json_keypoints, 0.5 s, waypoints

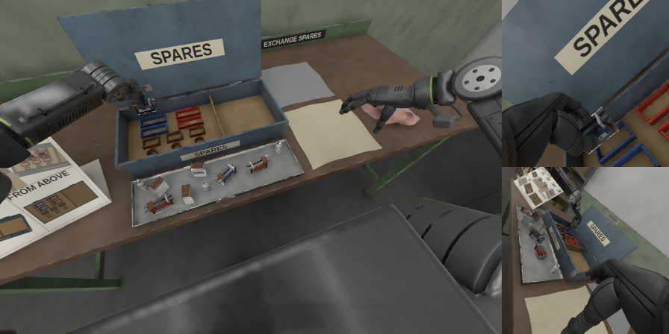R 362 -414 192, 17 13 -98, 78 60 21, 81, tips 13 -10 103, 18 89 104, 3 90 105, -11 90 102, -24 88 86. L 723 142 123, 17 0 -99, -99 0 -17, 21, tips 13 -22 104, 19 -55 106, 4 -56 105, -9 -35 47, -18 -35 43. Base. Head -20 58. Camera 118 -25 545, 50 -18 -85, -34 -94 0
{"right": {"points": [342.5, -429.5, 309.2, 323.3, -444.0, 181.4, 401.3, -384.1, 202.4], "thumb": [12.5, -10.4, 103.3], "index": [17.7, 89.0, 104.3], "middle": [3.3, 89.6, 105.3], "ring": [-10.5, 89.9, 102.2], "little": [-23.7, 87.8, 85.8]}, "left": {"points": [702.7, 142.4, 241.8, 702.3, 142.5, 120.0, 743.0, 142.3, 126.9], "thumb": [12.7, -21.6, 104.4], "index": [19.2, -55.1, 105.7], "middle": [4.5, -55.7, 104.8], "ring": [-8.8, -35.1, 47.1], "little": [-18.3, -35.1, 43.0]}, "base": [0.0, 0.0, 0.000], "head": [-0.346, 1.013]}

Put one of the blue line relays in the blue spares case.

{"right": {"points": [342.6, -429.6, 309.2, 323.4, -444.1, 181.3, 401.4, -384.1, 202.4]}, "left": {"points": [725.6, 144.6, 202.2, 727.8, 142.8, 81.5, 753.9, 142.9, 84.8], "thumb": [13.3, -40.0, 99.0], "index": [18.5, -45.5, 102.8], "middle": [4.7, -48.6, 102.1], "ring": [-8.9, -35.3, 46.9], "little": [-18.0, -35.1, 42.9]}, "base": [0.2, -0.3, 0.000]}
